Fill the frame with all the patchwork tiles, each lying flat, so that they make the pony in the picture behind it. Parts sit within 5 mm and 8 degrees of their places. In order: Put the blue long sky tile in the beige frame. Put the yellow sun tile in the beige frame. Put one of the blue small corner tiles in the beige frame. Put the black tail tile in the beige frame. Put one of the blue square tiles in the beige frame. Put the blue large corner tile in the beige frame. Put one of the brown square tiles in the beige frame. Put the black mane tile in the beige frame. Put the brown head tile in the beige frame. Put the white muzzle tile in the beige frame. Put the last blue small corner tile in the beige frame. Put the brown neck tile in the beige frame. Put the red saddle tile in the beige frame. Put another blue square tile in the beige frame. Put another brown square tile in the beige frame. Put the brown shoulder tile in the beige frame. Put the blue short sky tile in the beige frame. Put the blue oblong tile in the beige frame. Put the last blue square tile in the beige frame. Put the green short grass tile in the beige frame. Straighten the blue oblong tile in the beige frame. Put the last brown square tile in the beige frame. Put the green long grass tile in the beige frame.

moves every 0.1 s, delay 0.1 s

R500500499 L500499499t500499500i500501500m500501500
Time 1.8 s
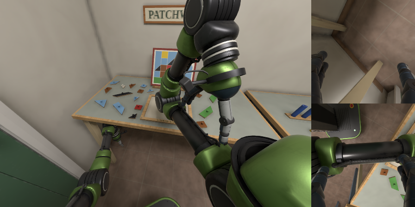C539 R530554305500600500463500593126t500425646i512574647m488574647e512577352 L421701383494588547536546419126t500575645i512426647m488426647e432638285 E478539

L500501498t500491500i500509500m500509500
L501503496t500488500i500512500m500512500
L502506490t500489500i500511500m500511500
L503509483502500500500t500489500i500511500m500511500
L504512474504500501500t500489500i500511500m500511500
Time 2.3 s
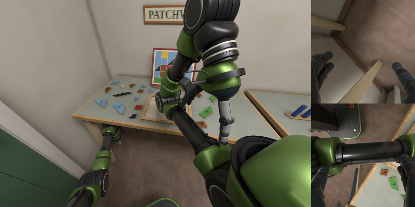C539 R530554305500600500463500593126t500425646i512574647m488574647e512577352 L421702382494588547536546419109t500564646i512438647m488438647e432639284 E478539

R500499498 L505511465506500501500t500489500i500511500m500511500
L507509455508500501500t500489500i500511500m500511500
L508505447509500501500t500489500i500511500m500511500
L507501441509499501500t500489500i500511500m500511500
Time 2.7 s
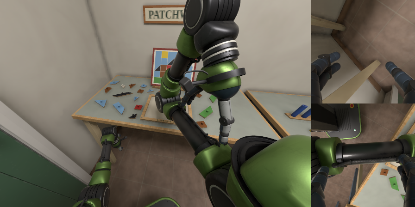C539 R530554305500600500463500593126t500425646i512574647m488574647e512577352 L423706372493585552535551422082t500550646i512451647m488451647e434650271 E478539

L504497438509498501500t500489500i500511500m500511500
L493495433508494501500t500489500i500512500m500512500
L480494427506488500500t500488500i500512500m500512500
L464494418504480498500t500488500i500512500m500512500
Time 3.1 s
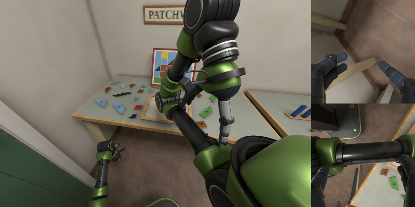C539 R530554305500600500463500593126t500425646i512574647m488574647e512577352 L424706352490579561536559428055t500537646i512464647m488464647e438660246 E478539

L451493410502472495500t500487500i500513500m500513500
L444493404501465494500t500488500i500513500m500513500
L442493401500460493500t500495499i500504499m500504499
L444493404499456492500t500496499i500504499m500504499
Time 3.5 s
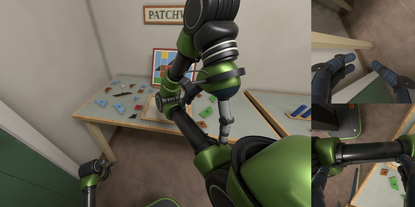C539 R530554305500600500463500593126t500425646i512574647m488574647e512577352 L409703323477578559557560444025t500521646i512479647m488479647e443663221 E478539

L447493411500455491500t500496499i500503499m500503499
L448493420500455491500t500494498i500505499m500505499
L448493427501455492500t500499500i500501500m500501500
L451492430502455492500t500497499i500502499m500502499
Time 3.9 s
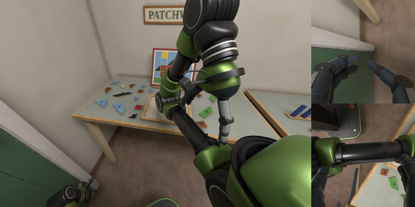C539 R530554305500600500463500593126t500425646i512574647m488574647e512577353 L390701292460581543583552480015t500516645i512484646m488484646e455661209 E478539

L456492429502455492500t500500501i500500501m500500501
L468493425503455492500t500497500i500502500m500502500
L481493422503455492500t500503501i500499501m500499501
L498494421503456491500t500503501
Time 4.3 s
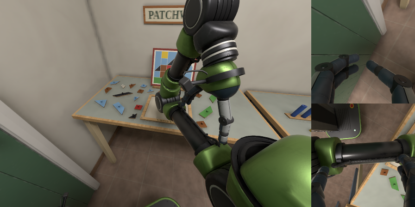C539 R530554305500600500463500593126t500425646i512574647m488574647e512577353 L375698268451585522587543525012t500514645i512485646m488485646e463660213 E478539

L511493423503457490500
L522494431504459490500
L528495441504462490500
L529496455504468491500
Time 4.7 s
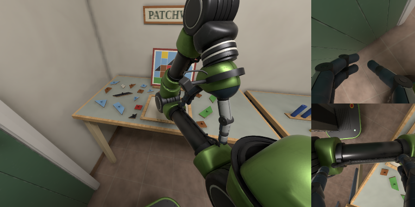C539 R530554305500600500463500593126t500425646i512574647m488574647e512577353 L377696242455589502568532566015t500517646i512484647m488484647e474658220 E478539

L525497467503475493500
L518498479502483495500
L511499488501490497500
L506500494
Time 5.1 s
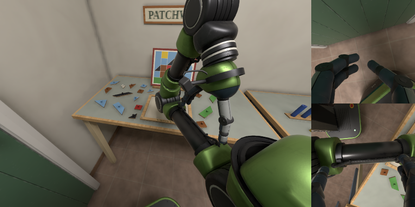C539 R530554305500600500463500593126t500425646i512574647m488574647e512577353 L386695229464593494546523586015t500517646i512484647m488484647e482654229 E478539

hold
L501500499500499500500
hold
hold
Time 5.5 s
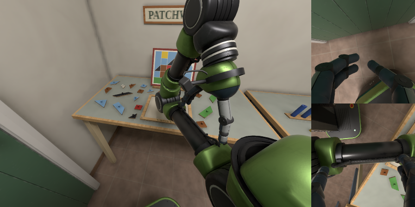C539 R530554305500600500463500593126t500425646i512574647m488574647e512577353 L388695227466594493542522588015t500517646i512484647m488484647e483654230 E478539

hold
R500499499 L500499499
R500496499e500497500 L500497499e499497499
R500492499e500493500 L500493499e499493499
R500488499e500489500 L500488500e500488499
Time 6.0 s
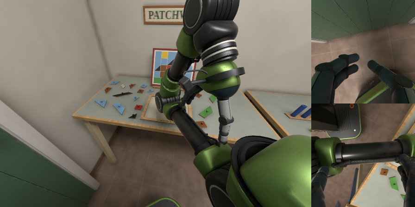C539 R530554305500600500463500593126t500425646i512574647m488574647e512577353 L388695227466594492542523588015t500517646i512484647m488484647e483654230 E478539

R500485499e500486500 L500484500e500484499
R500481499e500482500 L500480500e500480499
R501477499e500478500 L500477499e500477499
R501472499e500473500 L500473499e499475499
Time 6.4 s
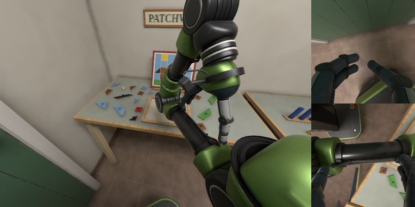C539 R530554305500600500463500593126t500425646i512574647m488574647e512577353 L388695228466594492542523588015t500517646i512484647m488484647e483654230 E478539

R501469499e500470500 L500470499e499475499
R500468499e500469500 L500468499e498475499
R500471499e500472500 L500471499e499475499
R500472499e500473500 L500472499e499475499
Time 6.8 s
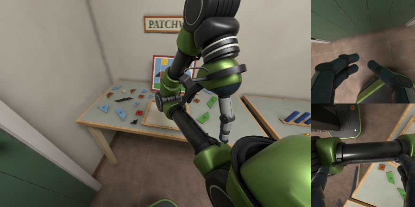C539 R530552305500600500463500593126t500425646i512574647m488574647e512577353 L388693227466594492542523588015t500517646i512484647m488484647e483655230 E478539

R500475499e500476500 L500475500e500474499
R500473499e500474500 L500473500e500474499
R500474499e500475500 L500475500e500474499
R500473498e500474500 L500474499e500474499
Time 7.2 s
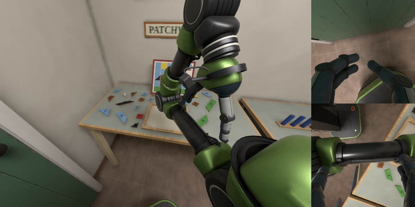C539 R530552305500600500463500593126t500425646i512574647m488574647e512577353 L388693228466594492542523588015t500517646i512484647m488484647e482655230 E478539

R500475498e500475500 L500475499e500474499
R500473498e500474500 L500473499e500474499
R500474499e500475500 L500474499e500474499
R501474499e500475500 L500474499e500474499
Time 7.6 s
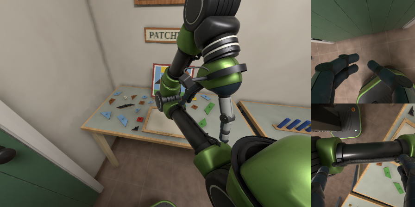C539 R530552305500600500463500593126t500425646i512574647m488574647e512575353 L388693227466594492542523588015t500517646i512484647m488484647e482654230 E478539

R501475499e500476500 L500475499e500474499
R501473499e500474500 L500473499e500474499
R500473499e500474500 L500473499e500474499
R500473499e500474500 L500473499e500474499
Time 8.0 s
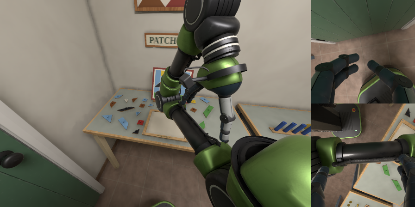C539 R530552305500600500463500593126t500425646i512574647m488574647e512577353 L387693227466594492542523588015t500517646i512484647m488484647e482655230 E478539

R500474499e500475500 L500474500e500474499
R500474499e500475500 L500474500e500474499
R500474499e500475500 L500474500e500474499
R500474498e500475500 L501474499e500474499
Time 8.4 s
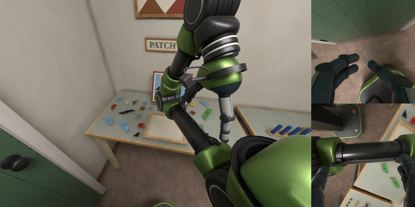C539 R530552305500600500463500593126t500425646i512574647m488574647e512576353 L387693228466594492542523588015t500517646i512484647m488484647e482655230 E478539

R500474498e500475500 L501475499e500474499
R500474498e500475500 L501475499e500474499
R501474499e500475500 L500475499e500474499
R501473499e500474500 L500473499e500474499
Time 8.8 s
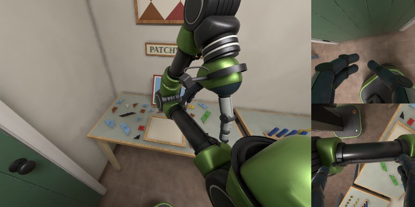C539 R530552305500600500463500593126t500425646i512574647m488574647e512576353 L388693227466594492542523588015t500517646i512484647m488484647e482655230 E478539

R501474499e500475500 L500474499e500474499
R500473499e500474500 L500473499e500474499
R500474499e500475500 L500474499e500474499
R500474499e500475500 L500474499e500474499
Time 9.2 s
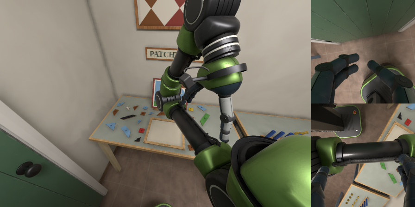C539 R530552305500600500463500593126t500425646i512574647m488574647e512576353 L388693227466594492542523588015t500517646i512484647m488484647e482655230 E478539

R500474498e500475500 L500474499e500474499
R500474498e500474500 L500474499e500474499
R500474498e500475500 L500474499e500474499
R500473499e500474500 L500473499e500474499
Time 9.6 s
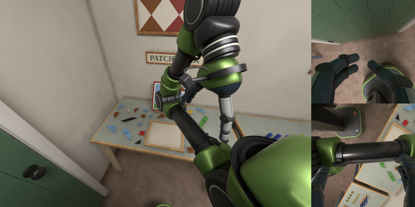C539 R530552305500600500463500593126t500425646i512574647m488574647e512576353 L387693227466594492542523588015t500517646i512484647m488484647e482655230 E478539

R501473499e500474500 L500473499e500474499
R501473499e500474500 L500474499e500474499
R501474498e500475500 L500474499e500474499
R500474498e500475500 L501474499e500474499
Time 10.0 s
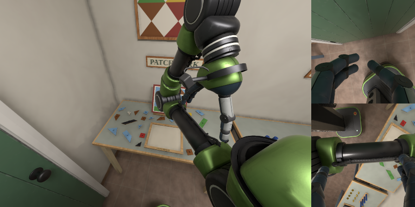C539 R530552305500600500463500593126t500425646i512574647m488574647e512576353 L387693227466594492542523588015t500517646i512484647m488484647e482655230 E478539

R500474498e500476500 L501474499e500474499
R500475499e500477500 L501476499e501474499
R500478499e500479500 L500478499e501474499
R500481499e500483499 L500481499e501475499
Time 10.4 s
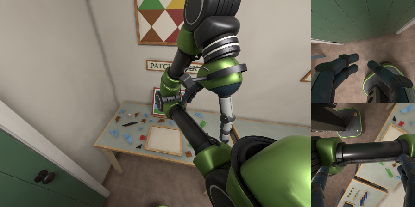C539 R530552305500600500463500593126t500425646i512574647m488574647e512576353 L388693227466594492542523588015t500517646i512484647m488484647e483655230 E478539

R500485499e500486499 L500485499e501480499
R500489498 L500490499e501487499
L500494499e500494499
hold
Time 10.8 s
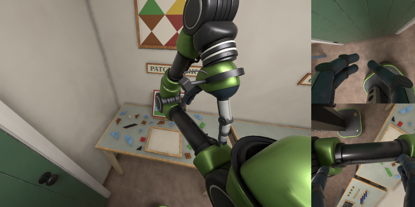C539 R530554305500600500463500593126t500425646i512574647m488574647e512578352 L387695227466594492542523588015t500517646i512484647m488484647e483654230 E478539

hold
R501499499
hold
hold
hold
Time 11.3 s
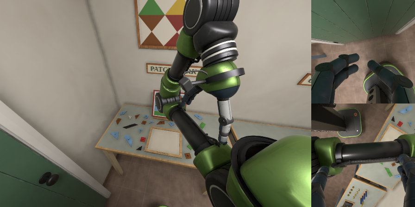C539 R530554305500600500463500593126t500425646i512574647m488574647e512577352 L387695227466594492542523588015t500517646i512484647m488484647e483654230 E478539

R499495501498500499500t500506500i500494500m500494500
R499490503495500498500t500512500i500488500m500488500
R498482508491501497500t500511500i500489500m500489500
R498475512487502495500t500511499i500490499m500490499
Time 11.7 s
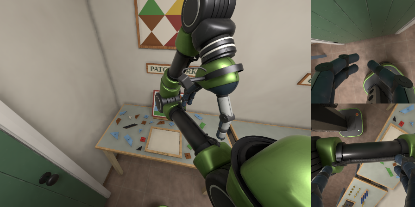C539 R530552306501600497463504593113t500434646i512564647m488564647e512577352 L387695227466594492542523588015t500517646i512484647m488484647e483654230 E478539

R500469515482503494500t500511499i500490499m500490499
R502465515477504492500t500511500i500489500m500489500
R507461513471506491500t500512500i500488500m500488500
R511458509467508490500t500513500i500487500m500487500
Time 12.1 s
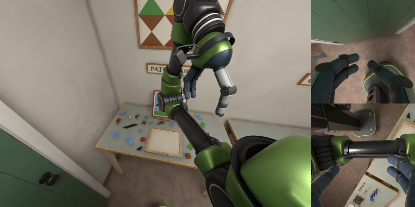C539 R530542311508596474467527591087t500447645i512552647m488552647e515577353 L387695227466594492542523588015t500517646i512484647m488484647e483654230 E478539

R517455504462509489500t500512500i500488500m500488500
R521453500458511489500t500512500i500488500m500488500
R524452498455512490500t500512500i500488500m500488500
R525453500452513491500t500512500i500488500m500488500
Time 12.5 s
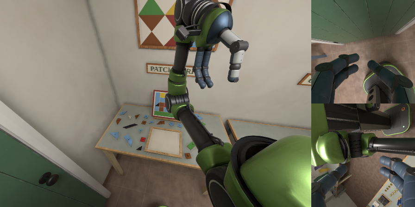C539 R536526311514574434482567572057t500463646i512537647m488537647e524581355 L388695227466594492542522588015t500517646i512484647m488484647e483654230 E478539

R527455509450513491500t500512500i500488500m500488500
R528458520448513492500t500512500i500488500m500488500
R531464534446512492500t500511500i500488500m500488500
R535470544445510494500t500503499i500497499m500497499
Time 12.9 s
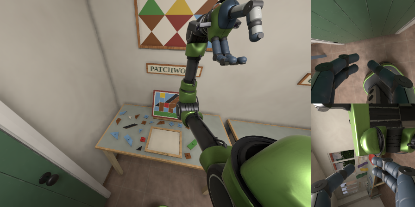C539 R544510315506525403499597525028t500477646i512523647m488523647e539595355 L387695227466594492542523588015t500517646i512484647m488484647e483654230 E478539

R542480555444508496500t500503500i500497500m500497500 L500500499
R549488562444505498500t500502500
R557500567444503501500t500506498i500496499m500496499
R564511569445501504500t500501500i500499500m500499500
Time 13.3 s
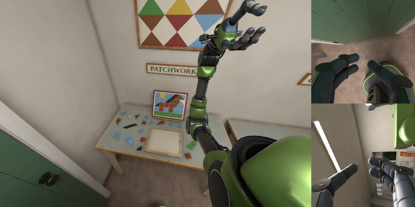C539 R558502334497462408503592462019t500482645i512518647m488518647e554615346 L387695227466594492542523588015t500517646i512484647m488484647e482654230 E478539

R572525568447499509500t500503499i500497499m500497499
R578538566448498513500t500499501i500499501m500499501
R584553560450498518500t500501500i500499500m500499500
R588567554451499522500t500499501
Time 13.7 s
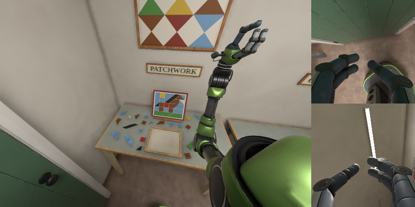C539 R582509359503415447496553415015t500484645i512516646m488516646e564634329 L387695227466594492542523588015t500517646i512484647m488484647e482654230 E478539

R592582542453500526500
R593595530455501530500
R592609514458503534500
R590619500461504537500
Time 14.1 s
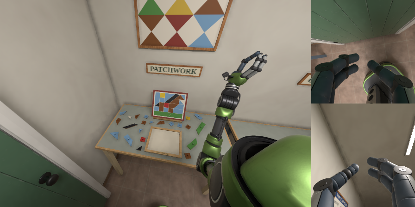C539 R614537376531405498488498401015t500483646i512516646m488516646e566649308 L387695227466594492542523588015t500517646i512484647m488484647e482654230 E478539

R583631483464505540500
R573638469466506543500
R557646456469505547500
R540649446472505550500
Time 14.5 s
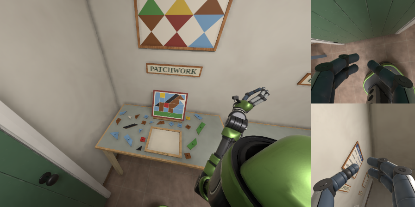C539 R643582372570435530494453412015t500483646i512516646m488516646e561659287 L387695228466594492542523588015t500517646i512484647m488484647e482654230 E478539

R517651438475505552500
R495650434477504553500
R469645433477503554500
R448636433478503554500
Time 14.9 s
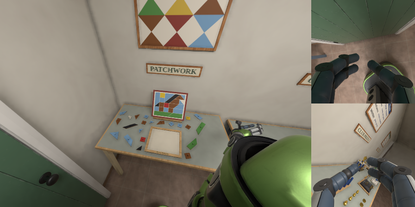C539 R649635352593496537526434429015t500483646i512516646m488516646e547663268 L387695228466594492542523588015t500517646i512484647m488484647e482654230 E478539

R428621434478501553500
R414606437478500551500
R406585442479497548500
R404566449480495544500
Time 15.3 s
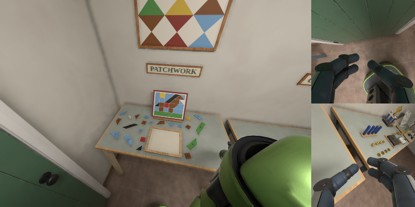C539 R625677330576558529563445445015t500483646i512516646m488516646e531662254 L387695228466594492542523588015t500517646i512484647m488484647e482654230 E478539

R411545458483492538500
R422530467487491532500
R440516477491492525500
R456507484494493518500
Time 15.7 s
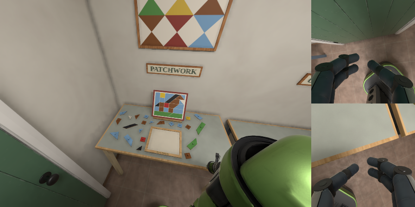C539 R595694316542588520586468460015t500483646i512516646m488516646e521658247 L387695228466594492542523588015t500517646i512484647m488484647e483654230 E478539

R474501492497495511500
R486499497499497506500
hold
hold
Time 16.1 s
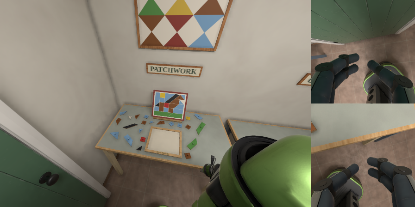C539 R585695312529594519591478465015t500483646i512516646m488516646e518657245 L387695228466594492542522588015t500517646i512484647m488484647e483654230 E478539

hold
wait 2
R500494499e500495501 L500495500e500495499
R500487499e500487501 L500487500e500487499
R500479499e500479501 L500479500e500479499
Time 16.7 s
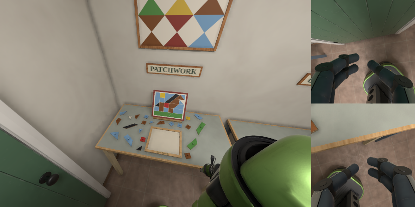C539 R585695313529594519591479466015t500483646i512516646m488516646e518657245 L387695228466594492542522588015t500517646i512484647m488484647e483654230 E478539

R500477500e500476500 L500477499e500476500
R500481500e500480500 L500481499e500480500
hold
hold
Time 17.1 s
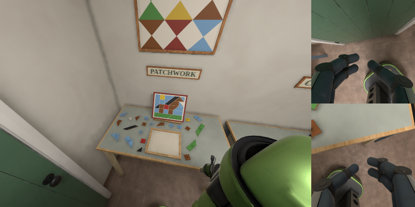C539 R585695313529594519591479465015t500483646i512516646m488516646e518657245 L387695228466594492542523588015t500517646i512484647m488484647e483654230 E478539

hold
hold
B502499494
B508496482
B516491465
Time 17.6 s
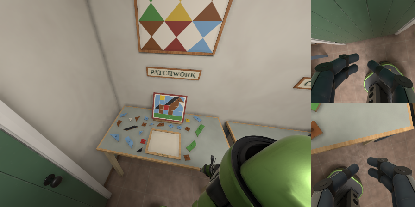C539 R585695313529594519591479465015t500483646i512516646m488516646e518657245 L387695228466594492542522588015t500517646i512484647m488484647e483654231 E478539

B522487450
B527484438
B530482431
B531481428
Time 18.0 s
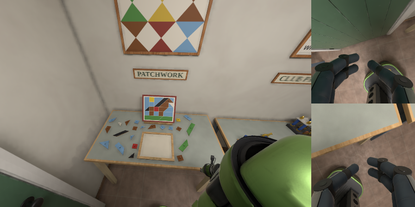C538 R585694313529594519591479465015t500483646i512516646m488516646e519657246 L388695228466594493542522588015t500517646i512484647m488484647e483654231 E478539

B529481430
B527483437
B522486448
B516491462
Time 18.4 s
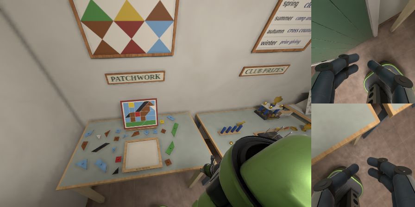C539 R585695312529594519591479466015t500483646i512516646m488516646e519657245 L388695227466594492542523588015t500517646i512484647m488484647e483654231 E478539

B509495478
B506499492
B512502497
B524505494
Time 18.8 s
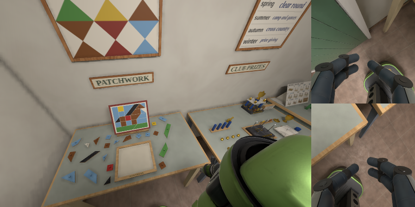C539 R585695312529594519591479466015t500483646i512516646m488516646e518657244 L387695227466594492542523588016t500517646i512484647m488484647e482654230 E478539

B538507489
B548509487
B556510485
B560510483
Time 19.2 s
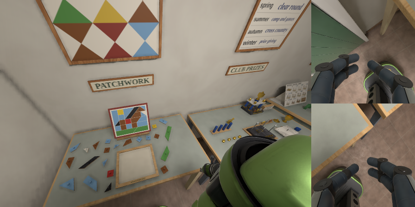C538 R584695314529594519591479465015t500483646i512516646m488516646e518657247 L387695229466594493542522588016t500517646i512484647m488484647e482654232 E478539

B561510483
B558510484
B552509485
B543507487
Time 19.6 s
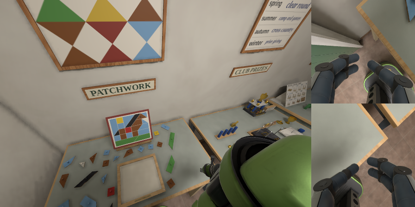C539 R585695312529594519591479466015t500483646i512516646m488516646e519657244 L388695227466594492542523588016t500517646i512484647m488484647e483654230 E478539

B532505491
B519503495
hold
hold
